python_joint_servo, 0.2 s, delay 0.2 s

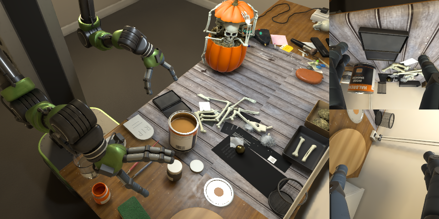R joints -1 31 96 4 -97 -39, 767 -137 231, 78 48 -40, 18 44 88, 126, tips 0 -75 146, 12 74 147, -12 74 147. L joints -5 -18 136 -37 -84 -94, 443 248 75, 49 -10 -87, 22 98 1, 121, tips 0 70 146, 12 -68 147, -12 -68 147. Torso joints 519. Camera 979 -337 801, -45 50 -75, 75 66 0
right.servo_j([-0.015, 0.544, 1.667, 0.077, -1.700, -0.685])
right.gripper.move(0.126)
right.move_thumb(0.000, -0.075, 0.146)
right.move_index(0.012, 0.074, 0.147)
right.move_middle(-0.012, 0.074, 0.147)
left.servo_j([-0.087, -0.320, 2.375, -0.642, -1.465, -1.647])
left.gripper.move(0.121)
left.move_thumb(0.000, 0.070, 0.146)
left.move_index(0.012, -0.068, 0.147)
left.move_middle(-0.012, -0.068, 0.147)
torso.move(0.519)

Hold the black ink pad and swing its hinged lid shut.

right.servo_j([-0.153, 0.559, 1.608, -0.011, -1.564, -1.131])
left.servo_j([-0.089, -0.346, 2.382, -0.638, -1.474, -1.649])
left.gripper.move(0.122)
left.move_thumb(0.000, 0.070, 0.145)
left.move_index(0.012, -0.069, 0.147)
left.move_middle(-0.012, -0.069, 0.147)
